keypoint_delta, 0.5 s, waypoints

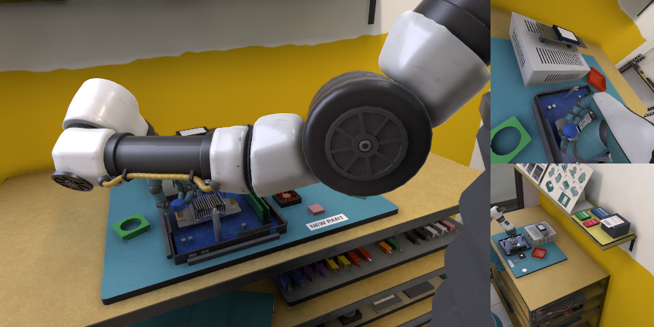R -146 289 472, 0 100 0, 53 0 85, 29, tips 14 25 125, 24 69 126, 7 68 125, -10 40 66, -22 40 59. Base. Camera 356, -3 42 91, 100 7 0

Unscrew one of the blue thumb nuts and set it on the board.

R501499500487501509518500493t500500500i500500500m499501501r500500500l500500499 B500500500
